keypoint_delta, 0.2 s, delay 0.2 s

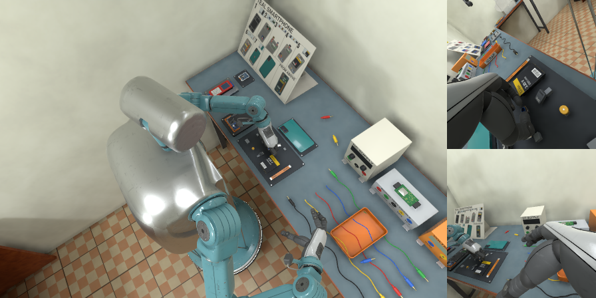R 67 998 215, -43 57 69, 85 0 53, 96, tips 15 -12 123, 21 106 124, 4 106 125. L -11 1217 589, 0 100 0, -51 0 86, 7, tips 18 -31 106, 18 -63 108, 6 -44 74. Base. Camera 1224, -16 88 44, 98 17 0

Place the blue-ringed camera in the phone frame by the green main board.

Rt500500500 L500500500504501495497501506t500496500i501505500m500500500 B500500500
